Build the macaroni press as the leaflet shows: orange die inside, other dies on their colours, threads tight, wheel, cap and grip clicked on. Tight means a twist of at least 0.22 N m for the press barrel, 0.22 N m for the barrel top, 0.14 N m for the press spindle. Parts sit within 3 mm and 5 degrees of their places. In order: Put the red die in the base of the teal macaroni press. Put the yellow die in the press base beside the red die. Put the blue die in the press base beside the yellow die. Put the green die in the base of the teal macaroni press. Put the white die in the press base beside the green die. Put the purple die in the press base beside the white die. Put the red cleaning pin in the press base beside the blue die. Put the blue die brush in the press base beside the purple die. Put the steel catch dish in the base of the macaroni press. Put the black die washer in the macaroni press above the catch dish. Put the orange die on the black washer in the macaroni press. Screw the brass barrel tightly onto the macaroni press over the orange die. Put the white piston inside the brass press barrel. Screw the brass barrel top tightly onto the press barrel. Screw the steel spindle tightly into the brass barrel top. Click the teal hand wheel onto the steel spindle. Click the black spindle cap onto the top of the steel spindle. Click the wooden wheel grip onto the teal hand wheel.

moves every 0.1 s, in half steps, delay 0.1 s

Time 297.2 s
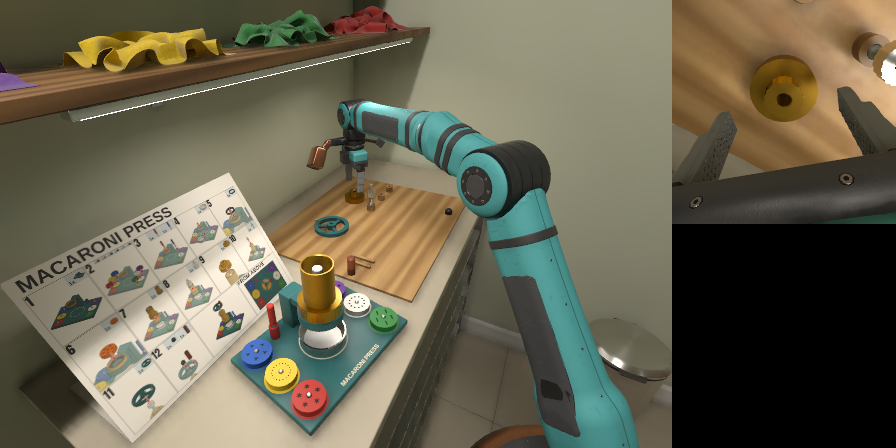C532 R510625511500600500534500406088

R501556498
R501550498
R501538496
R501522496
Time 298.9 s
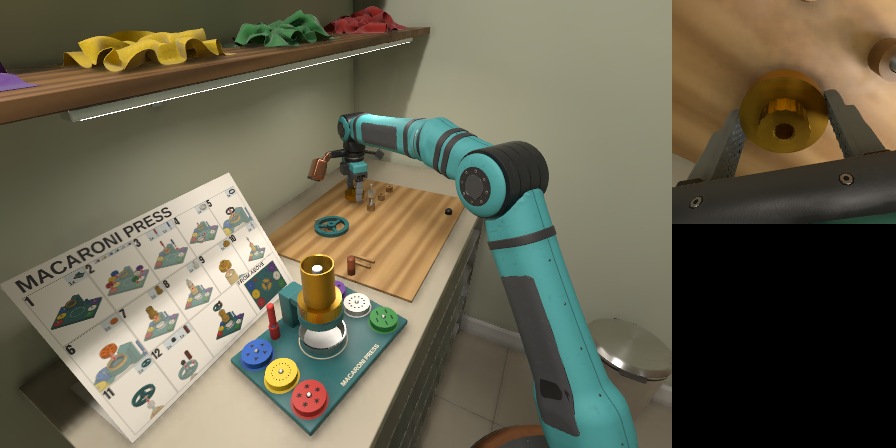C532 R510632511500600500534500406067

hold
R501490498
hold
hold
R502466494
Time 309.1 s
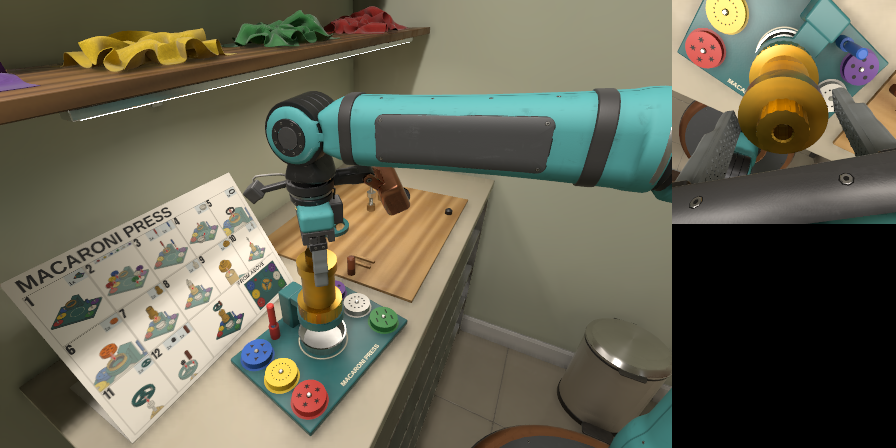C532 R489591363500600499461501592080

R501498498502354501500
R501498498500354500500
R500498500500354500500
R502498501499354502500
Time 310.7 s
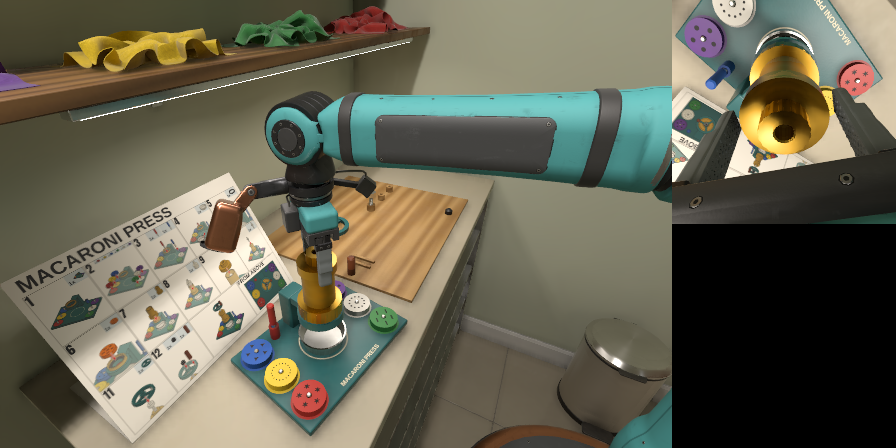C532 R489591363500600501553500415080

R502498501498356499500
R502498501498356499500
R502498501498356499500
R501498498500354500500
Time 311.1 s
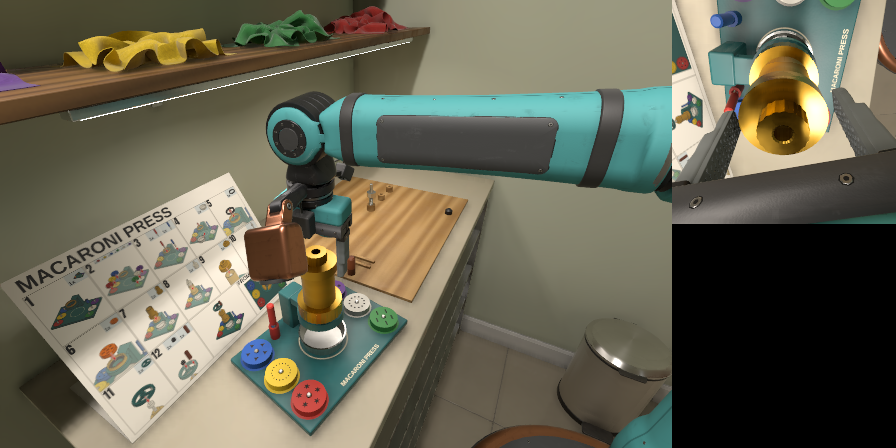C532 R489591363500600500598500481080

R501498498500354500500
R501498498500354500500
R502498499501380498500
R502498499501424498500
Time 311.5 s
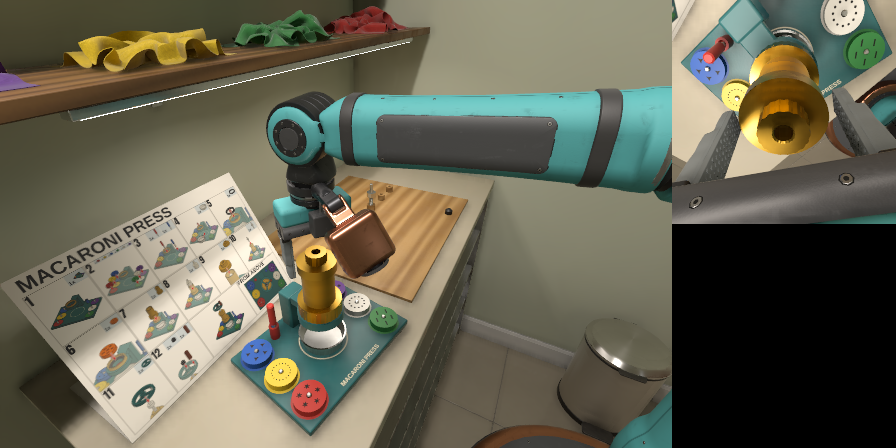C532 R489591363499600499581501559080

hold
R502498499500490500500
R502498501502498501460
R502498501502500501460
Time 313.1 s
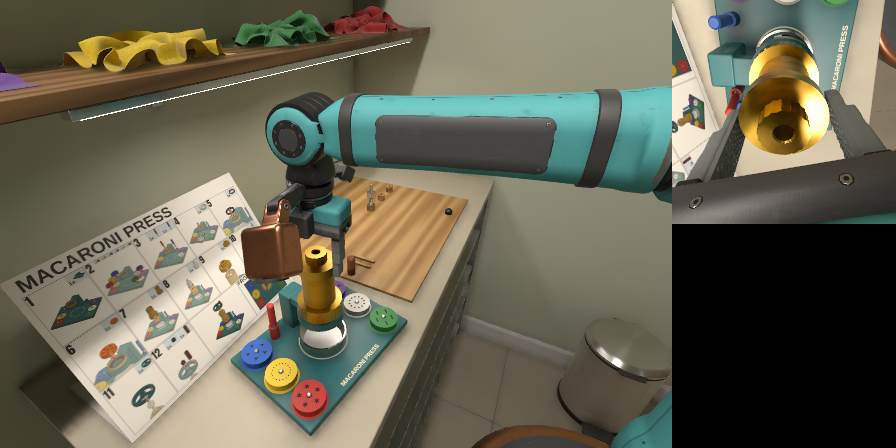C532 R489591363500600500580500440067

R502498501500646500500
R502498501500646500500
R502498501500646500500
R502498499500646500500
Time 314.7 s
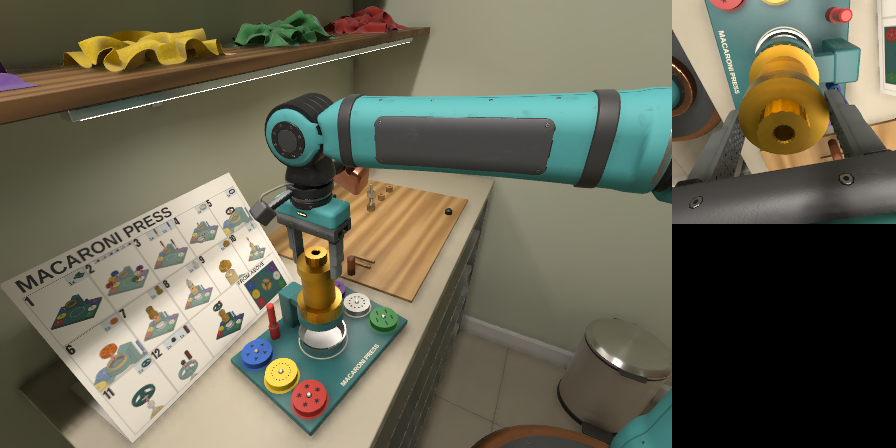C532 R489592363500600500430500571067

R502498499500644500500
R502498499500646500500
R502498499500622500500
R502498499500578500500
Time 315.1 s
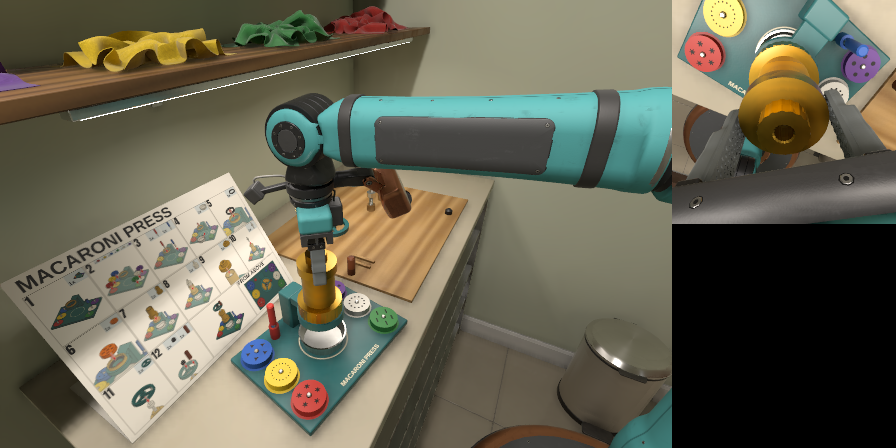C532 R489592363500600500494500600067

hold
hold
hold
hold
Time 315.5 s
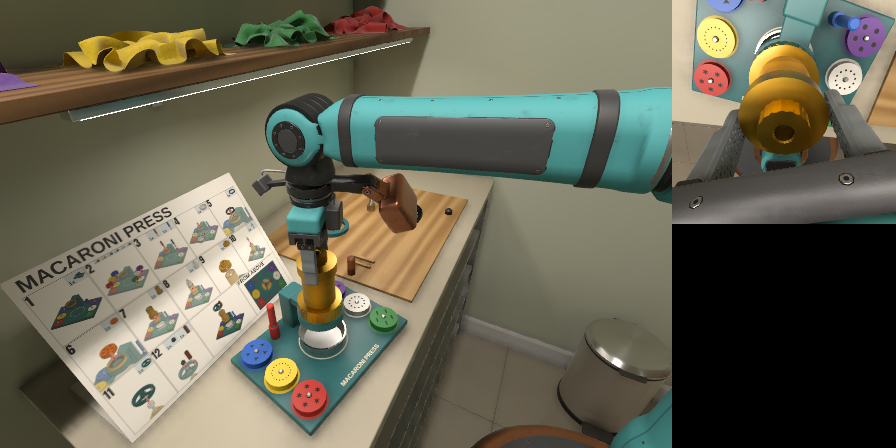C532 R489592363500600500517500598067

R502496501500500500513
hold
hold
hold
R501498498500492500500
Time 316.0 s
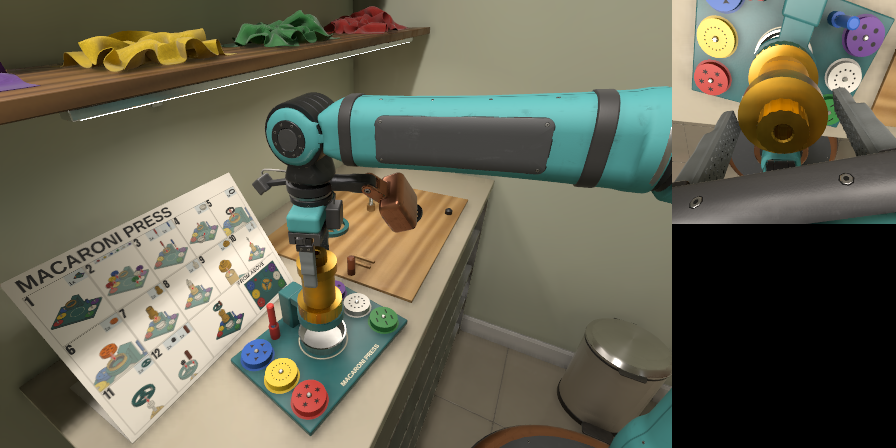C532 R489591363500600500517500598080

R501498498500454500500
R502498499500410500500
R502498499500376500500
R502498499499360502500
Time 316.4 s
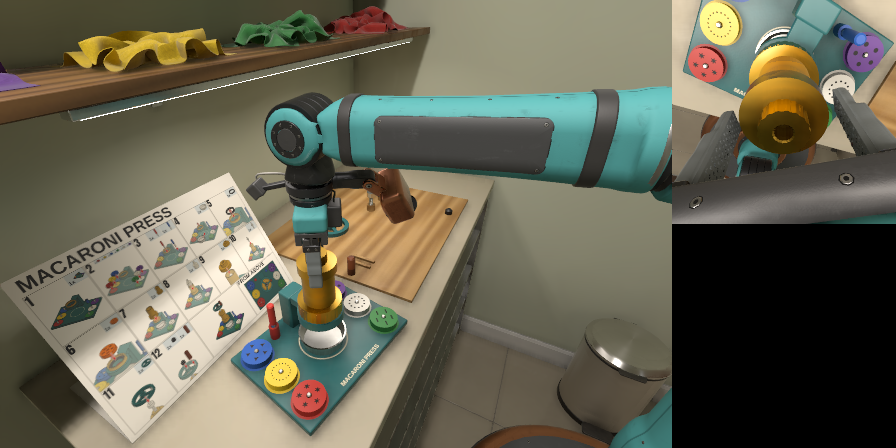C532 R489591363501600500479501598080

R502498499499356502500
R502498501501354502500
R502498501502354501500
R502498499502354501500
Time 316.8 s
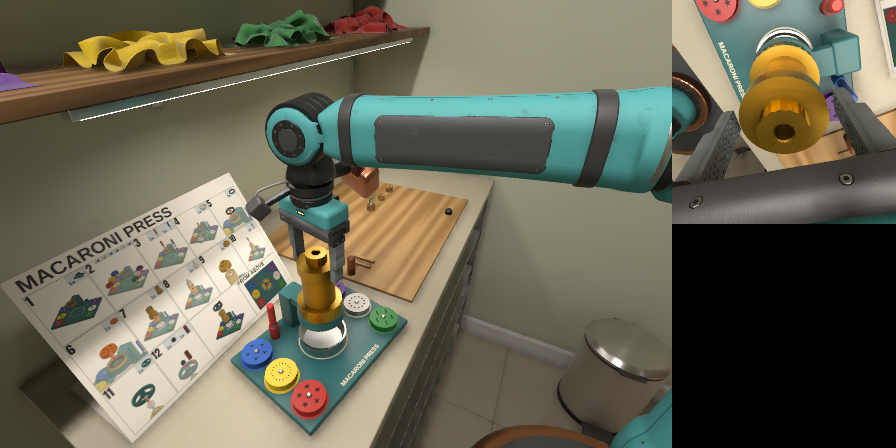C532 R489592363500600500414500552080

R501498498502354501500
R502498499499354502500
R502498499499356502500
R502498501499356502500
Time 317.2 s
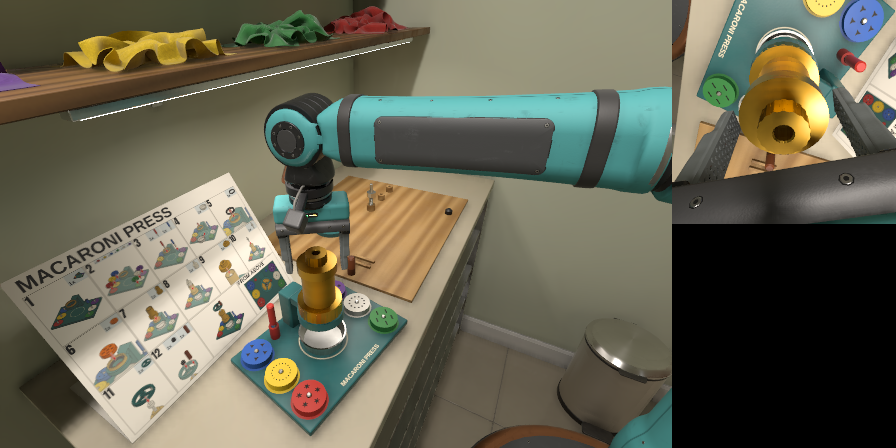C532 R489592363501600500404500472080

R502498501500356500500
R502498501500354500500
R502498499500354500500
R502498499499354502500
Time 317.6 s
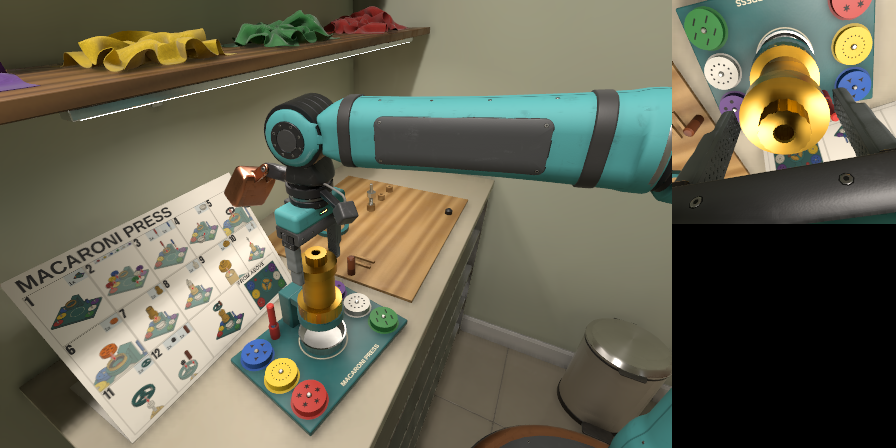C532 R489592363501600500455501411080

R502498499499354502500
R502498499499354502500
R502498499500354500500
R502498499500356500500
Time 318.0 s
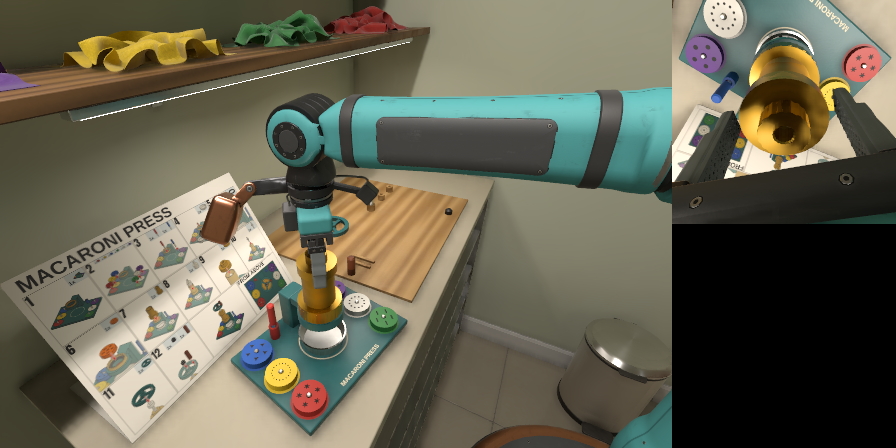C532 R489592363500600501525501403080

R502496501498356499500
R500496500498356499500
R500498500498354499500
R501498498500354500500
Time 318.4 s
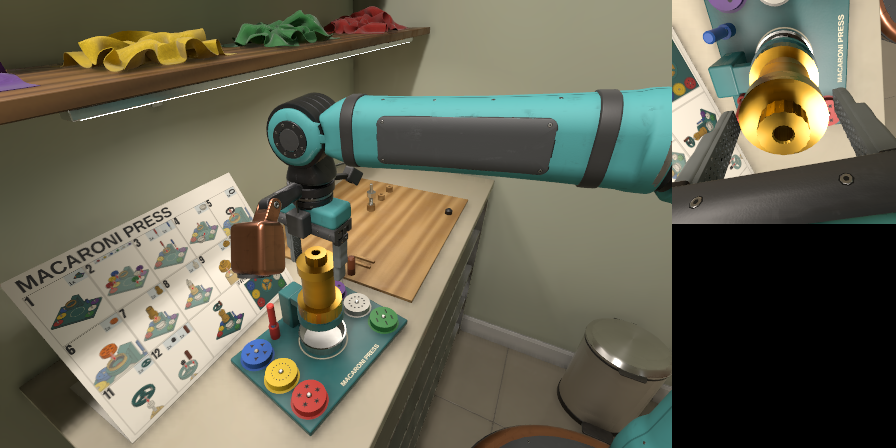C532 R489592363500600500592500461080

R502498499500354500500
R502498499501354498500
R502498501501354498500
R502498501501362498500
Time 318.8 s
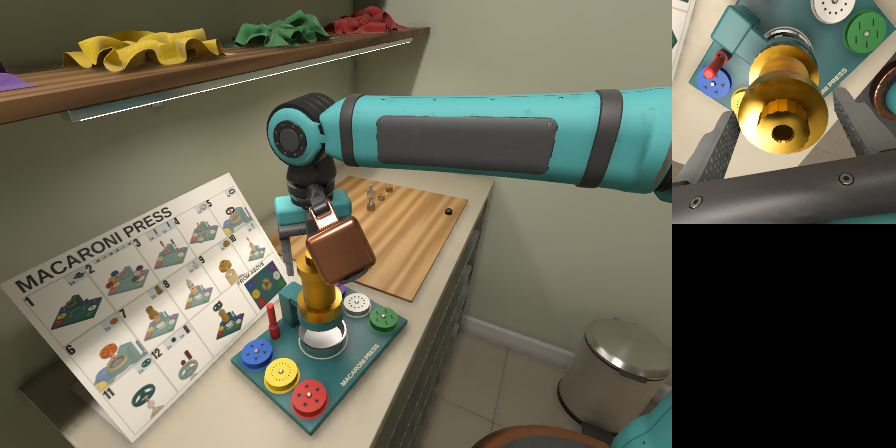C532 R489592363500600500591500542080

R502498499500400500500
R502498499
hold
R501498498502496501460
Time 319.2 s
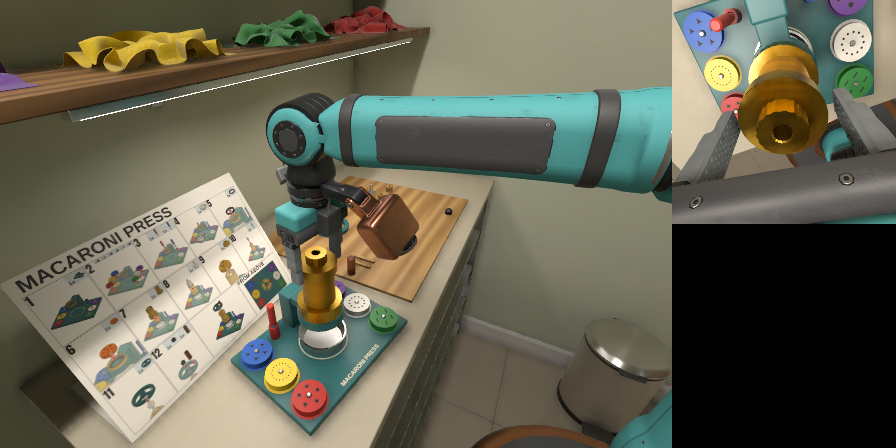C532 R489592363500600499565500576080

R500498500500500500460
R502498499500500500460
R502498501500500500490
R502498499500508500490
R502498499500546500490
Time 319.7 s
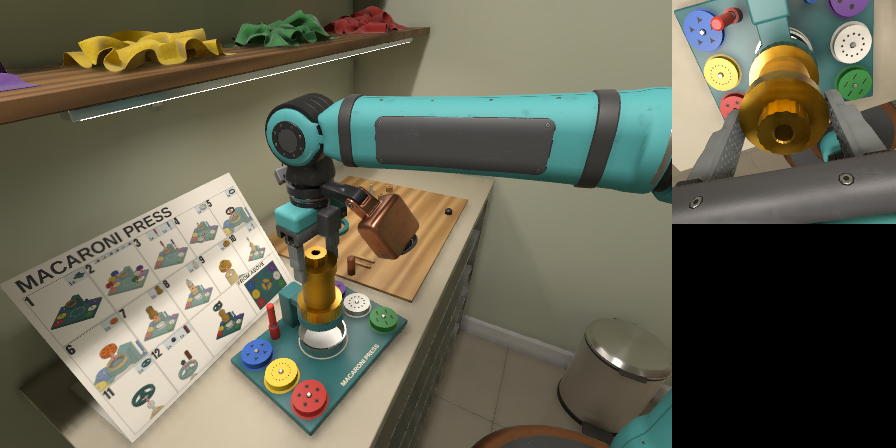C532 R489592363500600500564500577067

R502498499500590500500
R502498501500626500500
R502498501500640500500
R502498501500644500500
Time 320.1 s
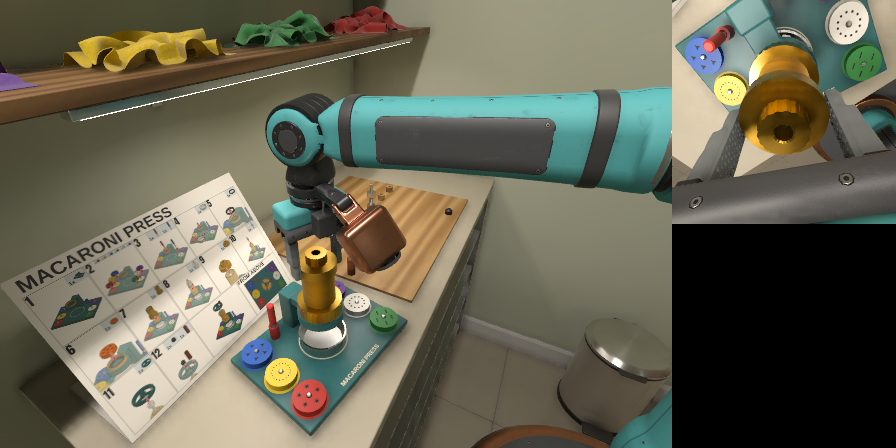C532 R489592363500600500593500538067

R502498501500646500500
R502498501500646500500
R502498499500646500500
R502498499500646500500
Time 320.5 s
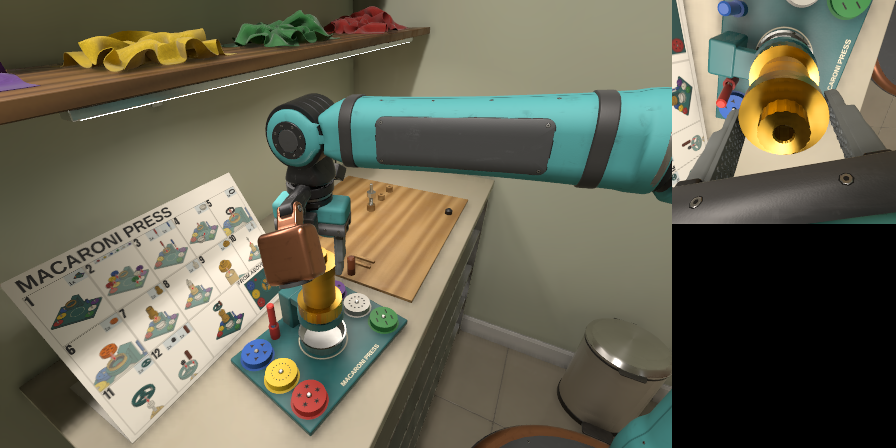C532 R489592363500600500591500458067

R502498499500646500500
R502498499500646500500
R502498501500644500500
R502498501500644500500
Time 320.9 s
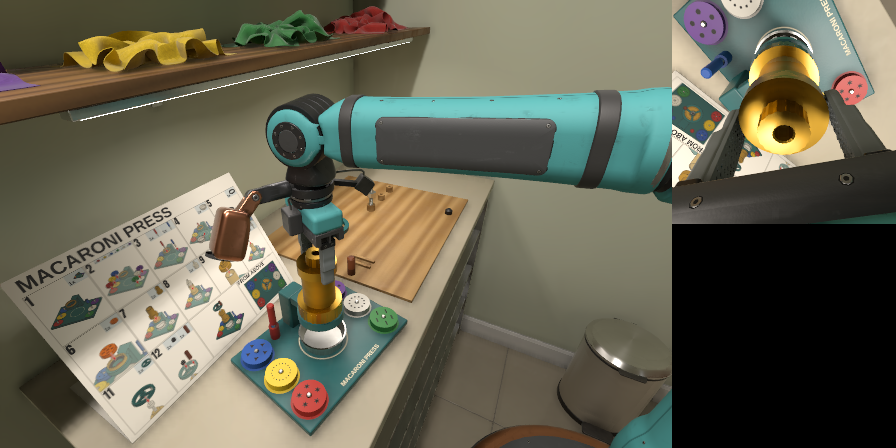C532 R489592363500600500530500405067

R502498501500644500500
R502498499500646500500
R502498499500646500500
R502498499500646500500
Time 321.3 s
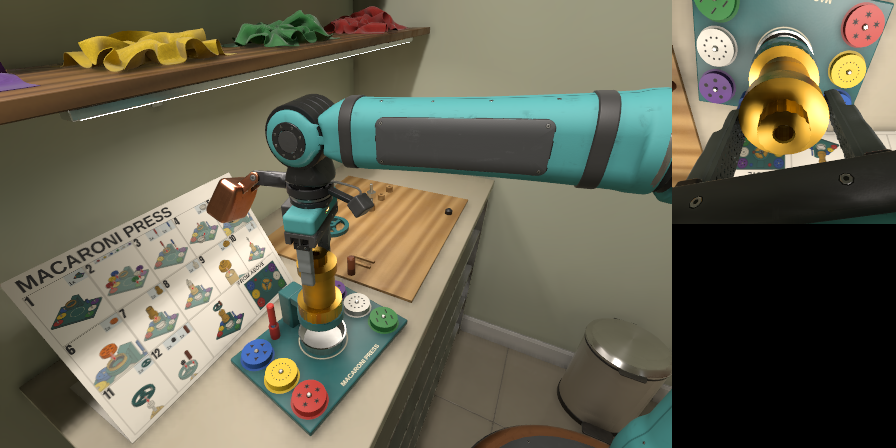C532 R489592363500600500451500413067

R502498499500646500500
R502498499500646500500
R502498499500646500500
R502498499500646500500
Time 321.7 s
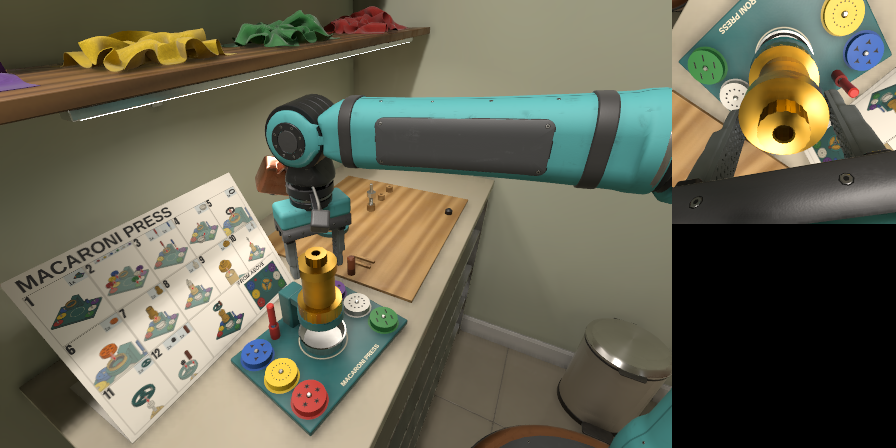C532 R489592363500600500403500477067

R502498499500646500500
R502498499500646500500
R502498499500644500500
R502498499500644500500
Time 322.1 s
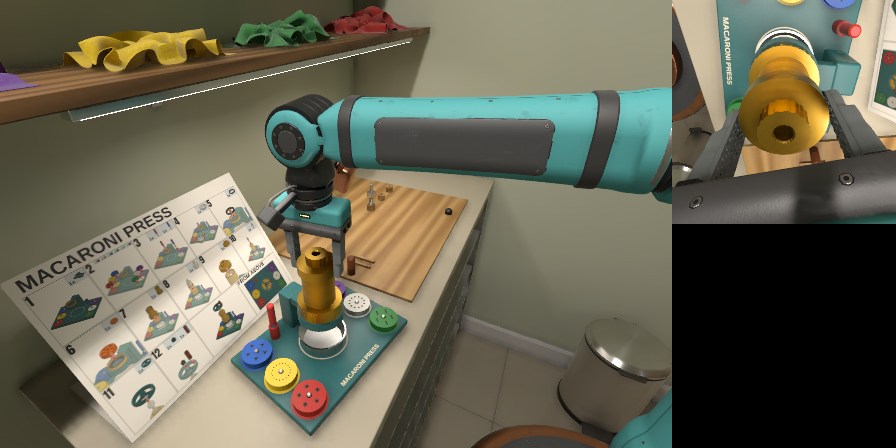C532 R489592363500600500417500556067

R502498499500646500500
R502498499500646500500
R502498499500638500500
R502498499500600500500
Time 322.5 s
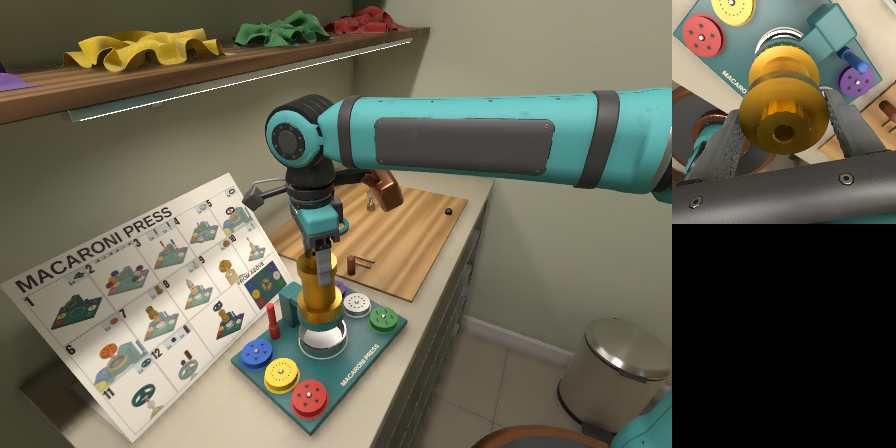C532 R489592363500600500484500599067

hold
R502498501500520500500
hold
hold
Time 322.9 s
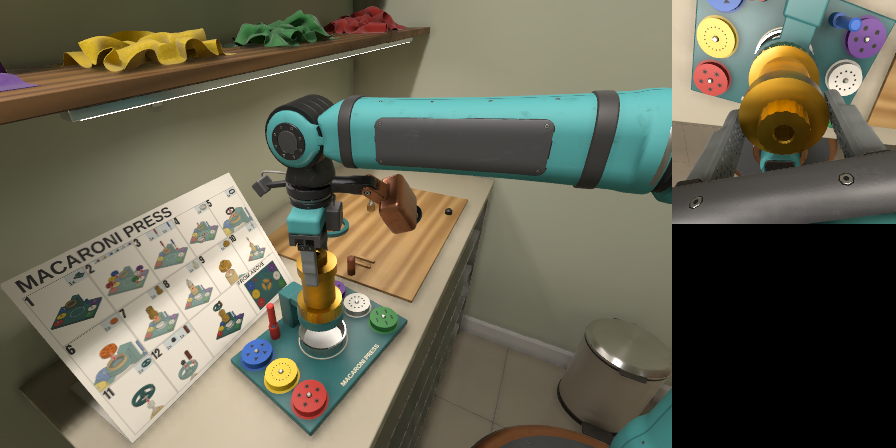C532 R489592363500600500517500598067

hold
R502498499500500500513
hold
hold
hold
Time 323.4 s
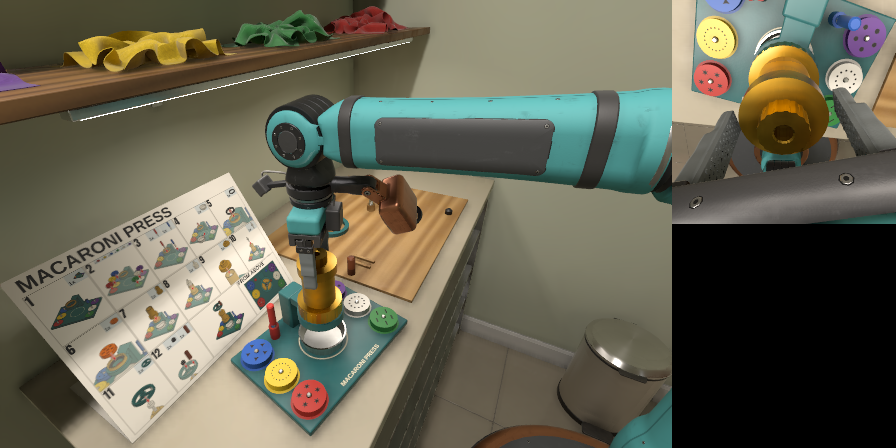C532 R489592363500600500518500598080

R502496501500478500500
R502496501500440500500
R502498501500402500500
R501498498500378500500
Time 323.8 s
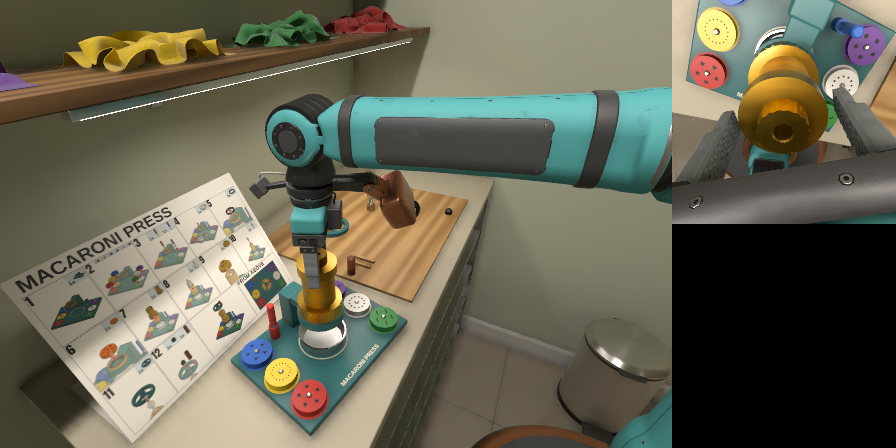C532 R489592363501600500492501600080

R501498498500370500500
R501498498501370502500
R502498499501370502500
R502498499501370502500
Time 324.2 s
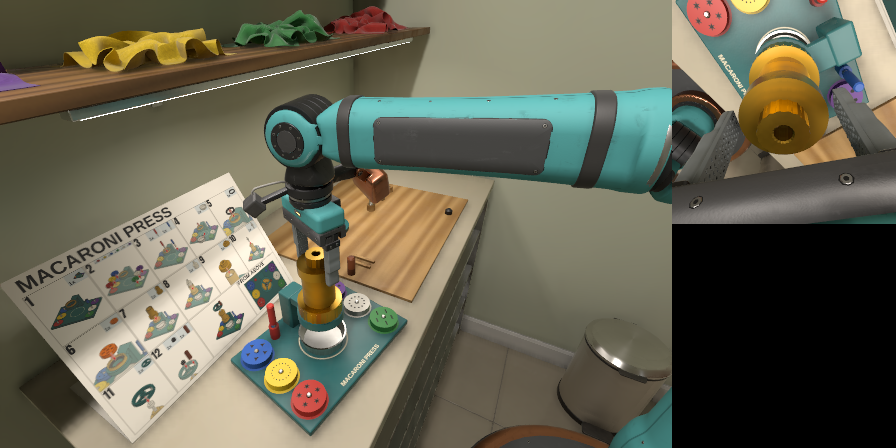C532 R489592363500600500434501575080

R502498499500370500500
R502498501500370500500
R502498501500370500500
R502498501501370502500
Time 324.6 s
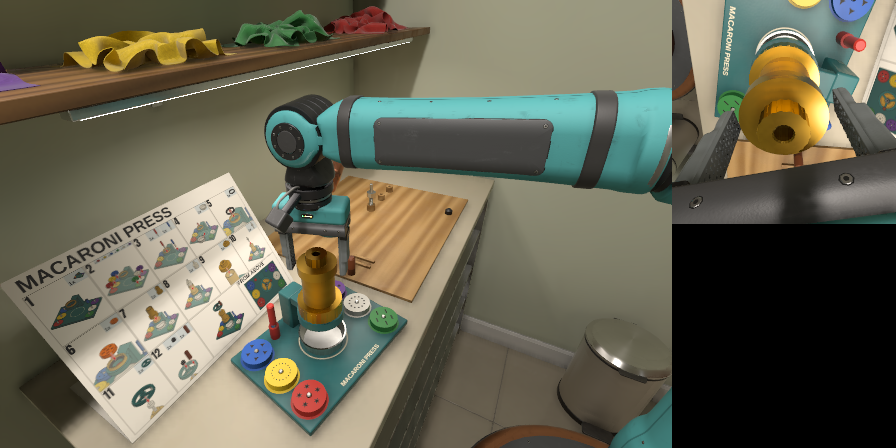C532 R489592363501600500400501502080

R502498499501390502500
R502498499499430502500
R502496499500468500500
hold
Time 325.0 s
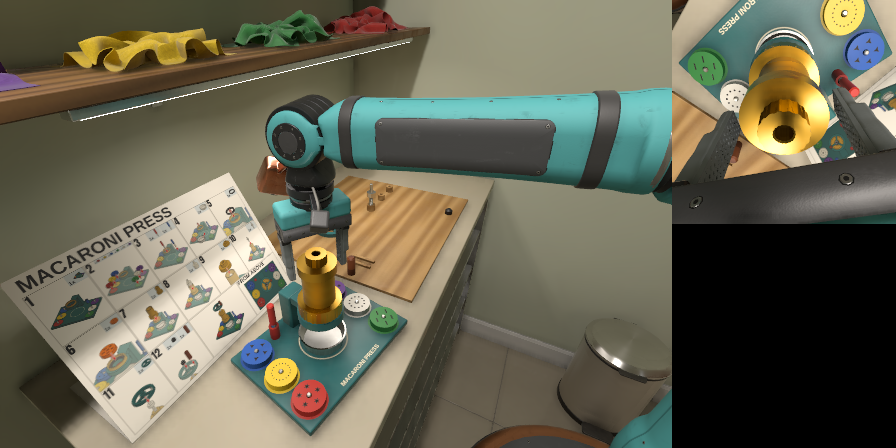C532 R489592363500600500411500455080

R502498499500500500460
R502498499500500500460
R502498499500500500460
hold
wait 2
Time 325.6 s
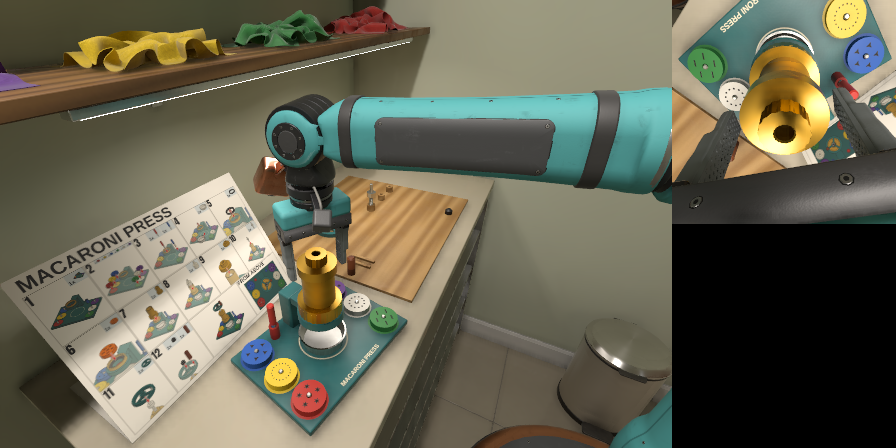C532 R489592363500600500411500455070

R502498501500500500460
R502498501500500500490
R502498501500524500490
R502498501500564500490
R502498501500604500500
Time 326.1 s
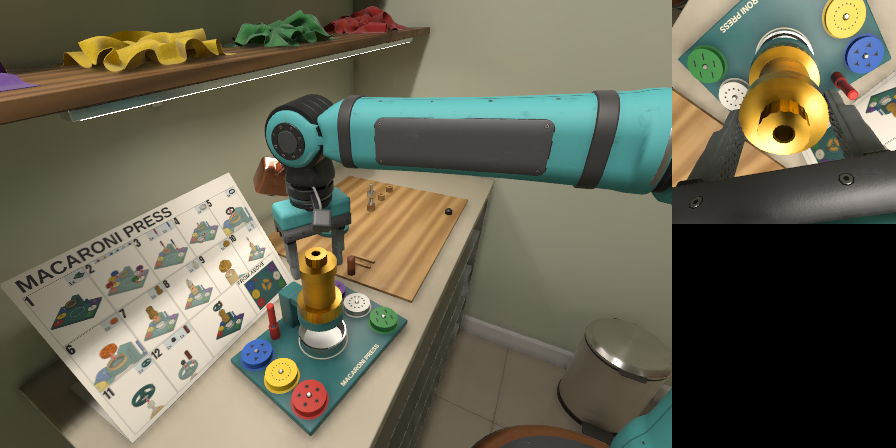C532 R489592363500600500409500460067

R502498501500626500500
R502498501500634500500
R502498501500636500500
R502498501500626500500
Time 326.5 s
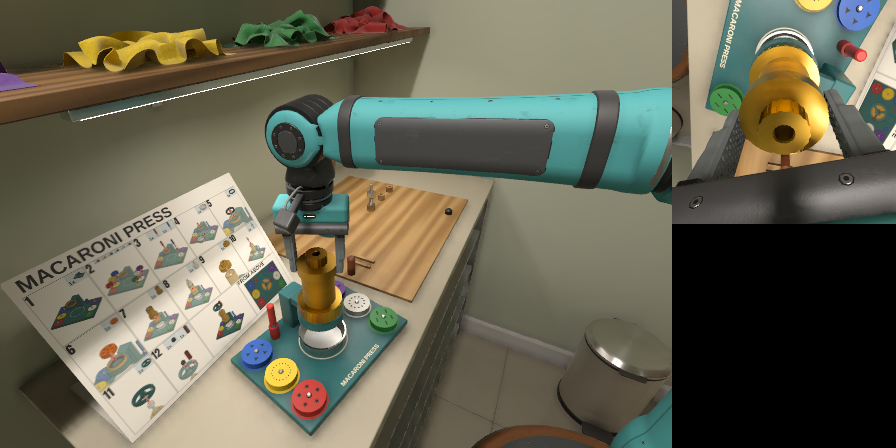C532 R489592363500600500404500526067

R502498501500608500500
R502498501500590500500
R502498501500580500500
R502498501500576500500
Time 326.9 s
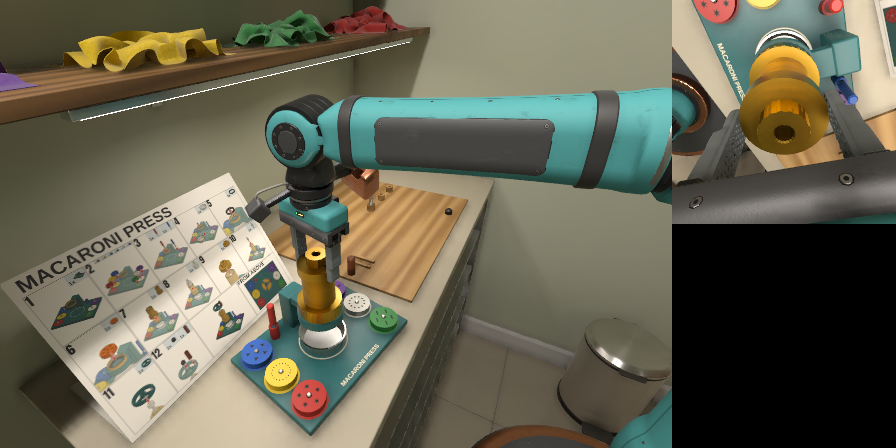C532 R489592363500600500435500576067

R502498501500576500500
R502498499500564500500
R502498501500544500500
hold
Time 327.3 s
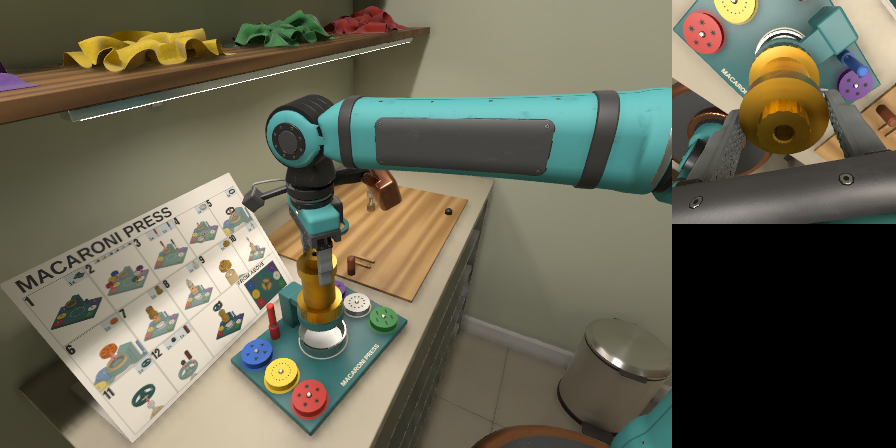C532 R489592363500600500467500595068

hold
hold
hold
R502498499500504500512
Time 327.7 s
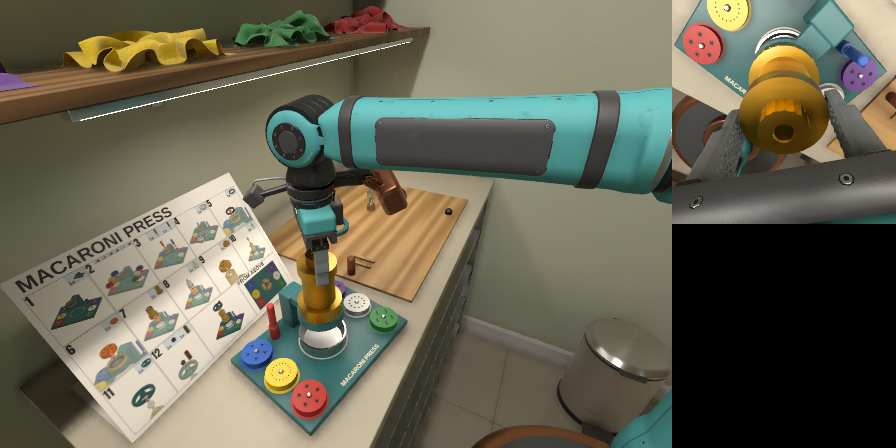C532 R489592363500600500473500596068

hold
hold
hold
R502486501
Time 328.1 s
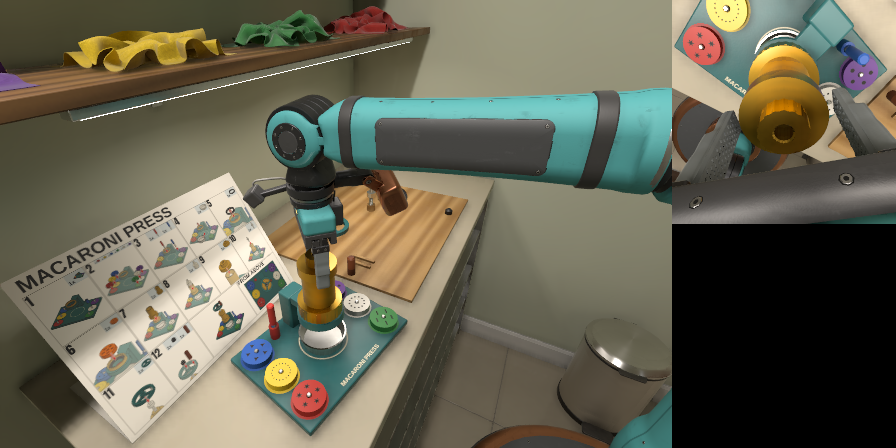C532 R489592363500600500474500597080

R502466501
R511452505500494500500
R527452514500486500500
R548464527500474500500
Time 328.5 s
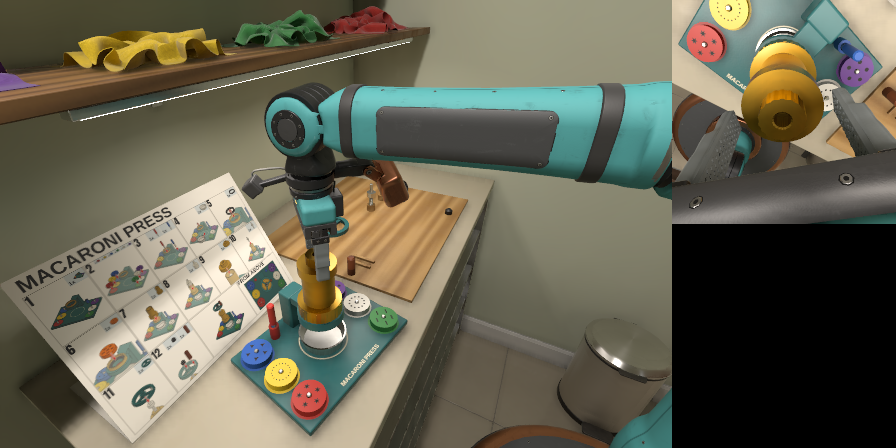C532 R490587364500600500472500596080

R566478543500464500500
R577492557500456500500
R580502566500452500500
R576508573502450501500
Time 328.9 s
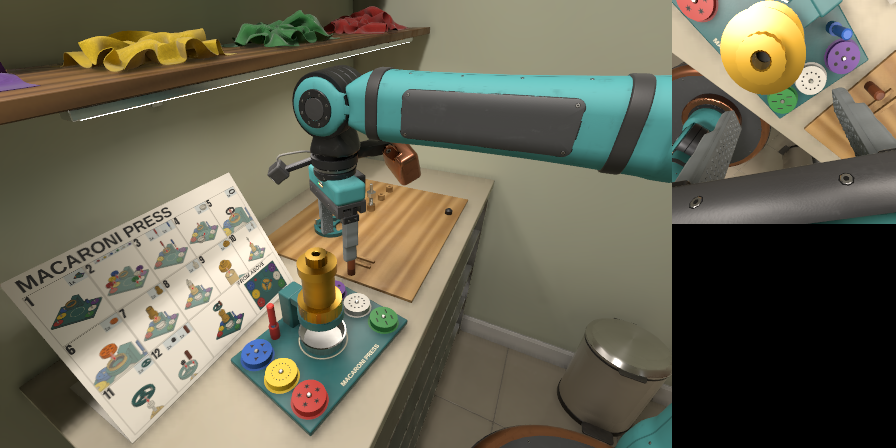C532 R501584372500600499451501587080

R572512578502450501500
R568514585502450501500
R562518592502450499500
R558520597502450499468
